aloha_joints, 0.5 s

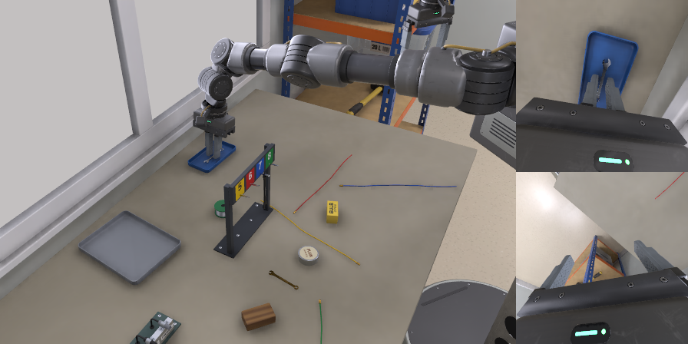R joints 135 -13 -120 92 -46 43 -160, 451 72 273, 0 0 -100, 0 100 0, 110. L joints 84 37 -134 19 -69 35 25, 556 655 18, -7 11 -99, 83 56 0, 15. Torso joints 663. Base. Camera -557 994 837, 73 -31 -61, -39 -92 0
[1.471, 0.649, -2.337, 0.336, -1.198, 0.615, 0.441, 0.14, 2.362, -0.229, -2.090, 1.603, -0.806, 0.744, -2.791, 1.00, 0.663, 0.000, 0.000, 0.000]

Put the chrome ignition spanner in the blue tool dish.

[1.509, 0.666, -2.280, 0.355, -1.258, 0.553, 0.395, 0.17, 2.362, -0.228, -2.089, 1.604, -0.806, 0.743, -2.790, 1.00, 0.663, 0.000, 0.000, 0.000]
